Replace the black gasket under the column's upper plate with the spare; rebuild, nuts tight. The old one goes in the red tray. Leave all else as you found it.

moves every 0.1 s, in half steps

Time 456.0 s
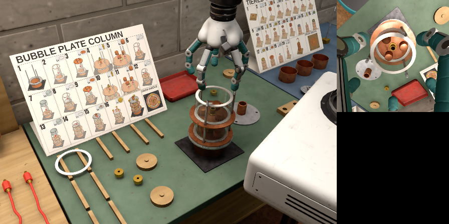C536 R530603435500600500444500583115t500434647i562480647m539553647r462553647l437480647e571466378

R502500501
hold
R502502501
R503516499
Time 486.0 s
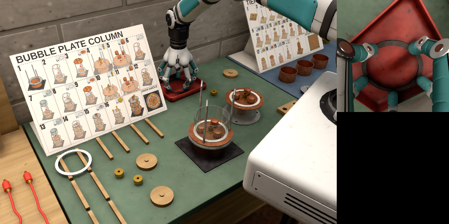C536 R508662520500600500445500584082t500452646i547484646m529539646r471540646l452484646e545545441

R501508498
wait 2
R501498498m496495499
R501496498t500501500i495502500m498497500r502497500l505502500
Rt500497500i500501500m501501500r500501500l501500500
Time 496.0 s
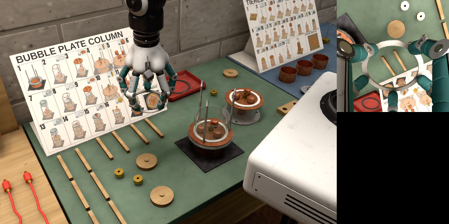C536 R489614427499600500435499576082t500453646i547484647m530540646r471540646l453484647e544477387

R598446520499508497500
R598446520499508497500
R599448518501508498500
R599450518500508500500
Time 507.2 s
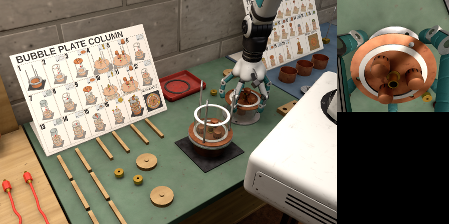C536 R563651477500600500444500583127t500431646i567478646m543559647r457558647l434478646e571499431

Rt500502501i494502501m496495501r504495501l506502501
Rt500504501i490503501m494492501r506492501l510504501
hold
Rt500505500l509503500
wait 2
R499490497t500504500
R499480497
R501464498
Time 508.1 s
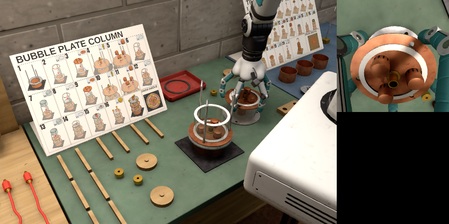C536 R563650477500600500444500583123t500432647i565479647m541557647r459557647l435479647e571498430

R501450498
R501428498
R501412498
R497402492
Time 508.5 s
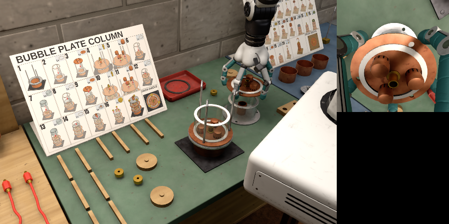C536 R563639477500600500444500583123t500432647i565479647m541557647r459557647l435479647e572489421

R491398486
R481402472
R471410460
R459422445
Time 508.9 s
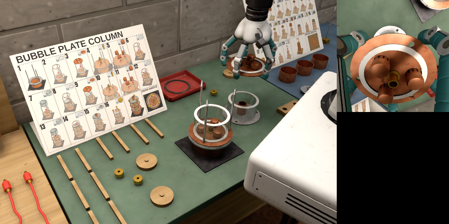C536 R560618473500600500444500583123t500432647i565479647m541557647r459557647l435479647e573477406

R453434435
R448446427
R447450425
R446452427i491502500m497494500r503494500l509502500
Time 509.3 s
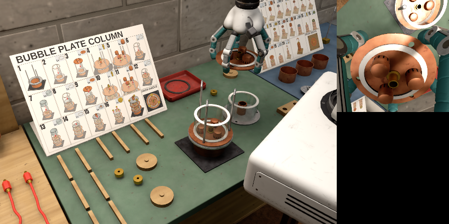C536 R549605459500600500444500583123t500432647i565479647m541557647r459557647l435479647e572469389

R446454427
R445462424
R445476424
R455514438
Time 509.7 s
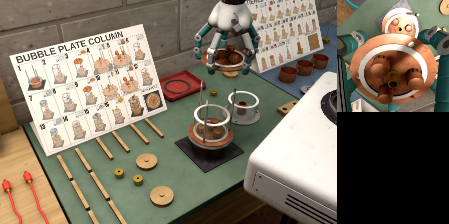C536 R535596440500600501444500583123t500432647i565478647m542557647r459556647l435478647e574466375

R469550456
R483564477
R495556493
R503540499
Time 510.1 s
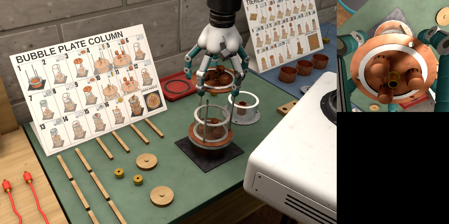C536 R530608434500600500444500583123t500432647i565478647m542557647r459556647l436478647e568468381

R503524499
R503510499
hold
hold
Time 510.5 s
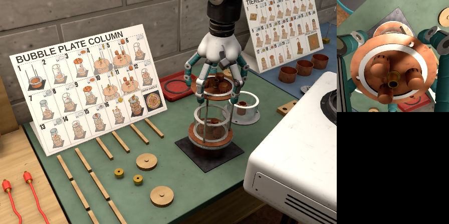C536 R530612434500600500444500583123t500432647i565478647m542557647r459556647l436478647e566469384

hold
hold
R502496501i491501501l509502501
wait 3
R502498501
R504504502
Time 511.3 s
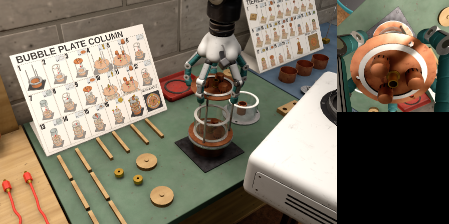C536 R530613435500600500444500583123t500431647i565478647m542556647r459556647l435478647e566469384

R504506502
R502506501
R501508498
R503508499
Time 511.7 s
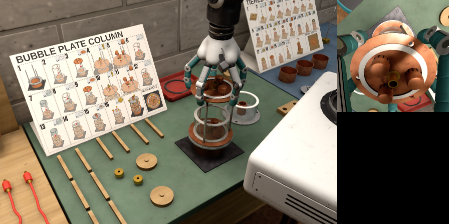C536 R530615435500600500444500583123t500431647i565478647m542556647r459556647l435478647e565470386

R503506499
R503504499
hold
hold
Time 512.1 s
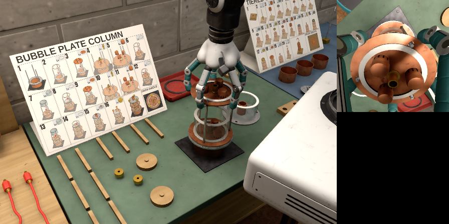C536 R530617435500600500444500583123t500431647i565478647m542556647r459556647l435478647e564470388

R503498499
R503512499
R503528499
R502544501
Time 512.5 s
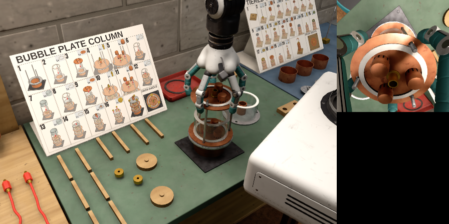C536 R530622435500600500444500583123t500431647i565478647m542556647r459556647l435478647e562472390

R502550501
R503552499
R501548498
R501536498
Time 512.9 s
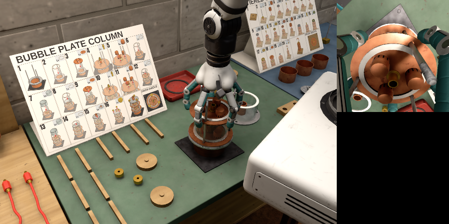C536 R530632435500600500444500583123t500431647i565478647m542556647r459556647l435478647e555478400

R503520499
hold
R504498497t500505500i491502500m496495501l509501500
hold
hold
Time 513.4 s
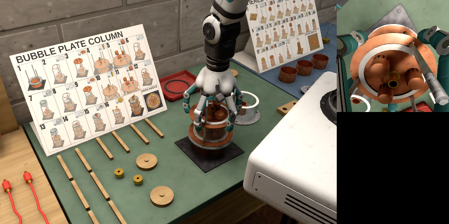C536 R530636435500600500444500583123t500431647i565478647m542556647r459556647l436477647e554479402

R503498499t500503500i496501500m498497500r502497500l504501500
Rt500500501i500500501m501500500r501500500l500501500
Rt500499500i501500500r500501500l499500500
Rm501501500r499501500
Rt500499500i500499500r499501500l499500500
Rt500499500i501499500m501501500r499501500l499499500
Rt500495500i505498500m503504500r497504500l495498500
R503494499t500495500i506498500l493498500
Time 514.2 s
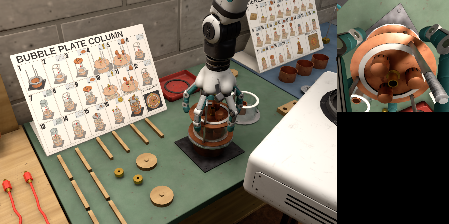C536 R530635435500600500444500583132t500427647i570476647m545560647r456560647l431476647e554479402

R503480499i507498500m501503500r498503500l493499500
R504462497l495500500
R501442498i503500499l498500500
R501428498i499501500l501501500
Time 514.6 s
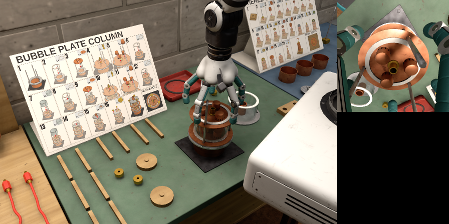C536 R530626435500600500444500583136t500424647i575475647m545561647r455561647l426476647e558475396

R503424499i498501500
R504424502
R505418507i498501500
R510416515
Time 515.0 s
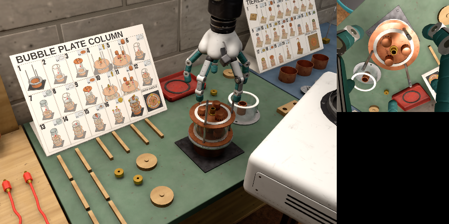C536 R531608436500600500444500583136t500424647i573476647m545561647r455561647l427477647e567468383

R530432538
R549458562
R560492579
R565520583
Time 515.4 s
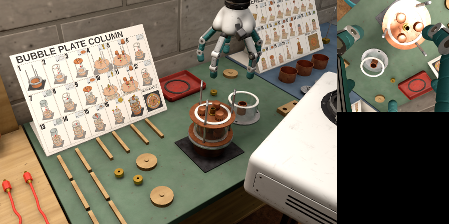C536 R542602449499600500444500583136t500424647i572477647m545561647r455561647l427477647e572467382

R565534583
R563538583
R562542580
R559550576
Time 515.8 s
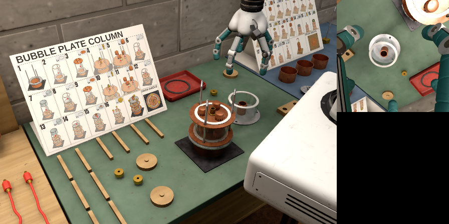C536 R555611467499600499444500583136t500424647i572477647m545561647r455561647l427477647e572473398

R550566564
R539584550
R524596531
R510596515
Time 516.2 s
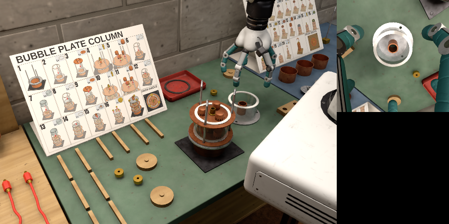C536 R562626477500600499444501583136t500424647i572477647m545561647r455561647l427477647e573483416

R504578505
R501554498
R500526496
R500508496
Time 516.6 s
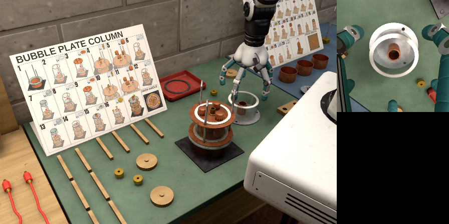C536 R562639478500600500444500583136t500424647i572477647m545561647r455561647l427477647e572491423

hold
hold
hold
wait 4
R499512497t500503500i497501500m498498500r502498500l502500500
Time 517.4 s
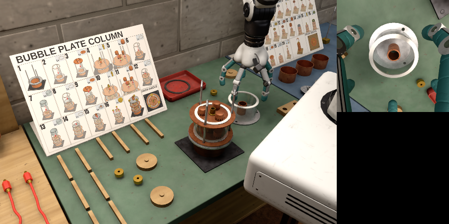C536 R562639478500600500444500583136t500424647i572477647m545561647r455561647l427477647e572491424

R500528496500502500500t500506500i494502500m496495500r504495500l506502500
R500546496t500509500i491503500m495493500r506492500l509503500
R499556497502500501500t500503500i496501500m498497500r503496500l504501500
R501552498i496501500m498496500r503496500l504501500
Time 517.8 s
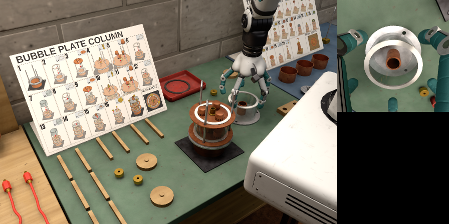C536 R562647477500600500444500583122t500431647i566479647m541556647r460556647l434479647e571497429

R501542498t500499500m498497500l503501500
R501530498t500501500
R501520498t500504500
Rt500503500i496502500m497497500r503496500l503501500
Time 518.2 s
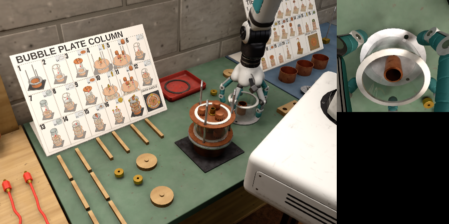C536 R562656477500600500444500583118t500432647i564479647m539553647r461553647l437479647e570502433

R501500498t500505500i491503500m495493500r505492500l508503500
R501498498t500501500i499500500m500501500r500501500l500500499
Ri502499500r498503500l498499500
Rm503504500
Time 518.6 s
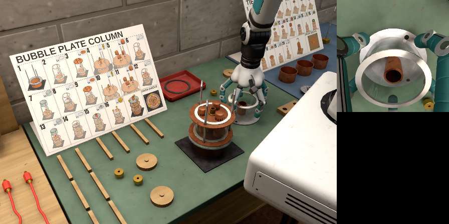C536 R562657477500600500444499583112t500435647i560480647m537552647r463551647l439480647e570502433

hold
Rt500502500i498501500m499499500r501499500l502501500
Rt500506500i496502500m498496500r503496500l504501500
hold
Ri495501500m497496500r503496500l504501500
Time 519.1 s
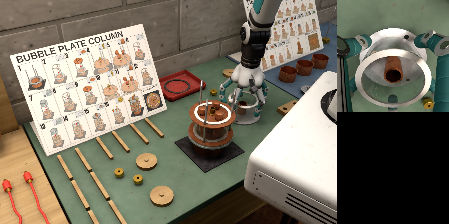C536 R562657477500600500444499583108t500439647i559481647m537550647r464550647l440480647e570502433

Ri495501500m497496500r503496500l504502500
Ri495501500r503496500l504502500
Rt500503500i495502500m497496500r503496500l504502500
Rt500504500i495502500m497496500r503496500l505501500
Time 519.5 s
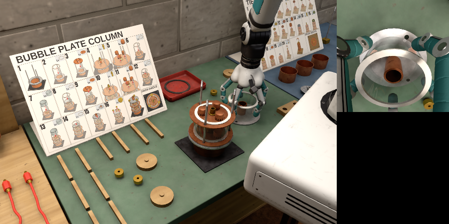C536 R562657477500600500444499583099t500441647i553483647m534546647r467546647l445482647e570502433

Rt500505500i495502500m497496500r499500500l505501500
Rt500505500i501500500m500500499r499501500l501500500
Rt500501500i498501500m499499500r501499500l501501500
Rt500504499i493502499m496494499r506493499l507502499
Rt500506499i488504499m493490499r507490499l511503499
hold
Rt500506499i490503498r506492499l510503499
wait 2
R501490498
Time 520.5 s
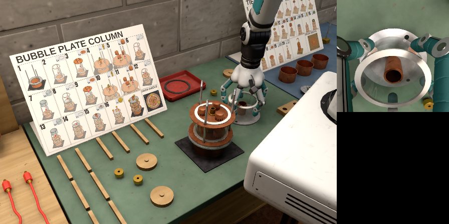C536 R562657477500600500444499583095t500444646i552483646m532544647r467545647l447483647e570502433

R501478498
R501460498
R501444498
R501422498
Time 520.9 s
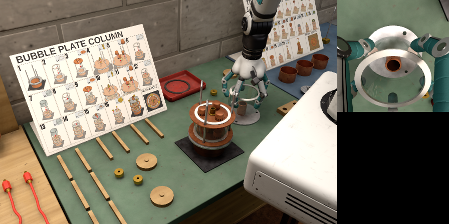C536 R562647477500600500444499583095t500444646i552483646m532544647r467545647l447483647e571497429

R501404498
R501392498
R500390496
R494388490
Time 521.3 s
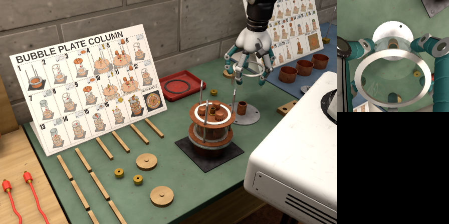C536 R562627477500600501444499583095t500444646i552483646m532544647r467545647l447483647e573483416

R487392482
R472404463
R458422442
R446442427
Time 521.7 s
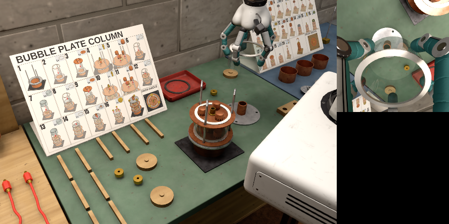C536 R555605468500600501444499583095t500444646i552483646m532544647r467545647l447483647e573473398

R440462417
R437472413m495491499l511502499
R434476414
R436478415
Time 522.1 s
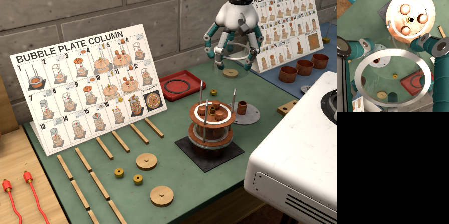C536 R540599449500600501444499583095t500444646i552483646m533544647r467545647l447483647e573467383

R441484419
R451498434
R463514449
R479524471
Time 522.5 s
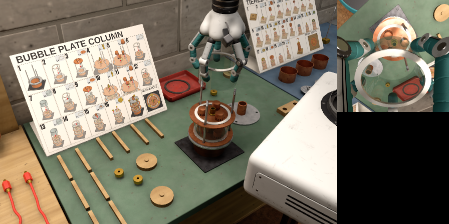C536 R531599436500600501444499583095t500444646i552483646m533544647r467545647l447483647e572466376

R490524488
R499514497
hold
hold
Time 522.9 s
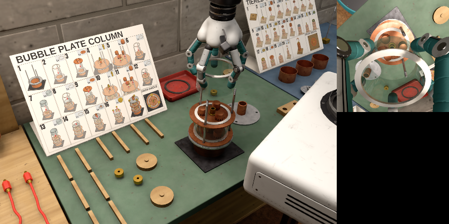C536 R530603435500600500444499583095t500444646i552483646m533544647r467545647l447483647e571466377

R503498499
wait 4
R502498501
hold
hold
hold
R504500500
R504506500
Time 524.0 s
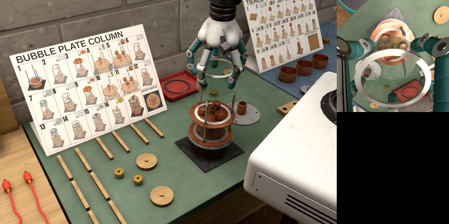C536 R530604435500600500444499583095t500444646i552483646m533544647r467545647l447483647e571466378

R504508500
R502508501i490504499m495492499r505492499l510501499
R502508501
R503510499
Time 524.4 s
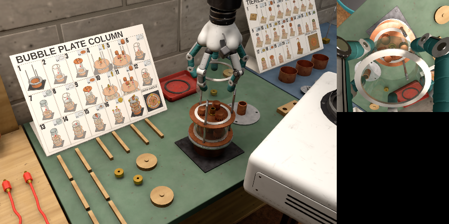C536 R530606435500600500444499583095t500444646i552483646m533544647r467544647l447482647e569467379

R503510499
R503506499
R502500501500500500500
hold
